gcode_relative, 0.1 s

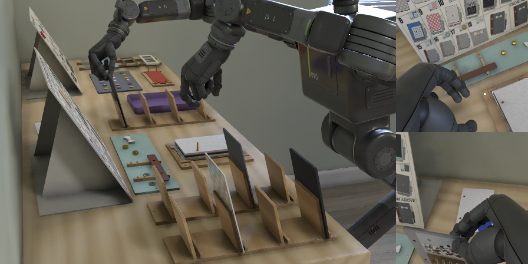R 613 -342 136, -10 64 -76, 98 -6 -18, 0, tips 15 41 124, 25 51 126, 7 52 124, -10 40 63, -21 40 56. L 459 118 185, -29 -34 -90, -95 -2 31, 34, tips 15 -22 124, 24 -71 125, 6 -71 126, -10 -40 66, -21 -39 60. Base. Camera 825 1295 531, -27 -90 -33, -96 29 0

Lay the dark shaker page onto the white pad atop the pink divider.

T1 G91 G1 X-0.4 Y0.8 Z1.9
T1 M100 (little) -0.9 0.6 -0.6
